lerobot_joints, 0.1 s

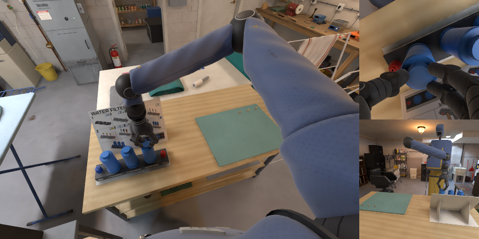R joints 95 11 -110 112 -71 -3 121, 597 89 205, 1 0 -100, 36 93 0, 27, tips 0 -27 176, 15 22 177, -15 23 177. Torso joints 907. Head -9 48. Camera 137 -16 881, 66 -11 -74, -16 -99 0
{"j1.pos": 94.8, "j2.pos": 11.3, "j3.pos": -109.6, "j4.pos": 111.9, "j5.pos": -71.1, "j6.pos": -3.1, "j7.pos": 120.7, "grip.pos": 17, "thumb_x.pos": 0.0, "thumb_y.pos": -26.6, "thumb_z.pos": 175.9, "index_x.pos": 15.2, "index_y.pos": 22.3, "index_z.pos": 177.4, "middle_x.pos": -15.2, "middle_y.pos": 22.6, "middle_z.pos": 177.2, "t1.pos": 906.9, "pan.pos": -9.2, "tilt.pos": 47.8}

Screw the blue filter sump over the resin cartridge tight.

{"j1.pos": 93.4, "j2.pos": 11.7, "j3.pos": -108.1, "j4.pos": 111.7, "j5.pos": -72.8, "j6.pos": -3.8, "j7.pos": 143.7, "grip.pos": 8, "thumb_x.pos": 0.0, "thumb_y.pos": -1.5, "thumb_z.pos": 165.6, "index_x.pos": 15.2, "index_y.pos": 3.0, "index_z.pos": 170.1, "middle_x.pos": -15.2, "middle_y.pos": 4.2, "middle_z.pos": 170.3, "t1.pos": 908.5, "pan.pos": -9.1, "tilt.pos": 47.8}
